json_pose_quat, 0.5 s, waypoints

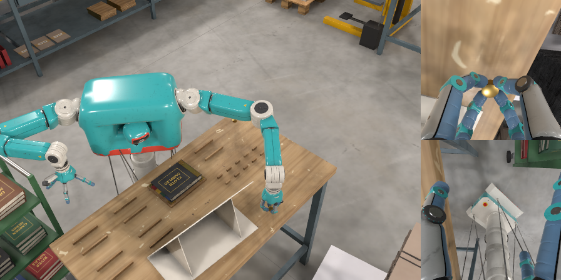R 300 -275 92, 2 0 -100, -100 4 -2, 126, tips 0 -73 123, 95 0 110, 0 72 124, -96 0 109. L 474 556 44, 0 0 -100, -19 98 0, 16, tips 0 13 123, 15 0 122, 0 -16 123, -14 0 122. Base. Camera 1495 271 1494, -71 4 -71, 9 99 -4
{"right": {"position": [0.300, -0.275, 0.092], "rotation": [0.005, -0.691, 0.723, -0.006], "gripper": 0.126, "thumb": [0.000, -0.073, 0.123], "index": [0.095, 0.000, 0.110], "middle": [0.000, 0.072, 0.124], "ring": [-0.096, 0.000, 0.109]}, "left": {"position": [0.474, 0.556, 0.044], "rotation": [0.002, -0.093, 0.996, -0.002], "gripper": 0.016, "thumb": [0.000, 0.013, 0.123], "index": [0.015, 0.000, 0.122], "middle": [0.000, -0.016, 0.123], "ring": [-0.014, 0.000, 0.122]}, "base": [0.000, 0.000, 0.000]}

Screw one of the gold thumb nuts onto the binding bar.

{"right": {"position": [0.299, -0.275, 0.092], "thumb": [0.000, -0.072, 0.123], "index": [0.096, 0.000, 0.108], "ring": [-0.095, 0.000, 0.109]}, "left": {"position": [0.412, 0.554, 0.084], "rotation": [-0.003, -0.155, 0.988, -0.006], "gripper": 0.001, "thumb": [0.000, 0.001, 0.116], "index": [-0.003, 0.000, 0.113], "middle": [0.000, 0.004, 0.112], "ring": [0.005, 0.000, 0.112]}, "base": [0.000, 0.000, -0.001]}
